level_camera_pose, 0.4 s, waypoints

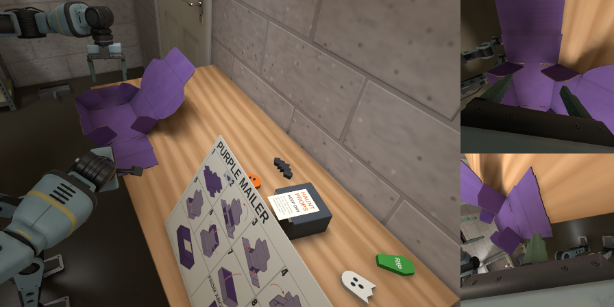R -310 632 618, -14 66 74, 22 75 -63, 0. L -423 558 1012, 3 97 -24, 97 4 26, 97. Base. Camera 677, 4 67 74, 100 -6 0
R422658404486566574522575437000 L394640503503597476597504526097 B500500500

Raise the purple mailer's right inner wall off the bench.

R424664395484554583516584448000 L395640503499598478591510541110
